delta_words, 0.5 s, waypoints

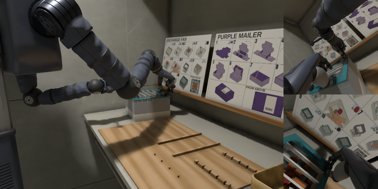R 121 250 1153, 1 100 0, 91 -1 41, 17, tips 11 31 124, 24 62 125, 6 64 125, -10 41 58, -22 40 53. L -36 244 1132, 63 69 36, -59 73 -35, 11, tips 15 -29 123, 15 -66 125, 6 -44 74, -10 -40 66, -21 -40 59. Base. Camera 1189, -1 22 98, 100 3 0

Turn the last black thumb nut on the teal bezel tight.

R ccw 18 open 8t499495500i500504500m501505500r500499501l500499501 L left 1 down 8 away 2 tipleft 1 open 19t498519502i500500500m500500500r500500500l499500499 B500500500
